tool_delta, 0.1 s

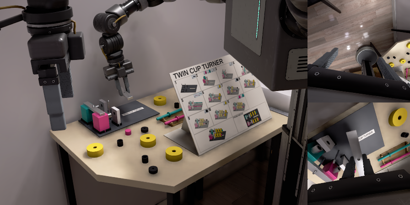R -143 545 1299, 16 99 0, 90 -15 41, 21. L -155 229 499, 0 100 0, -12 0 99, 110. Camera 668, -2 42 91, 100 4 0

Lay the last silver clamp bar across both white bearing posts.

R498448489497503479479 L500499500500500500500
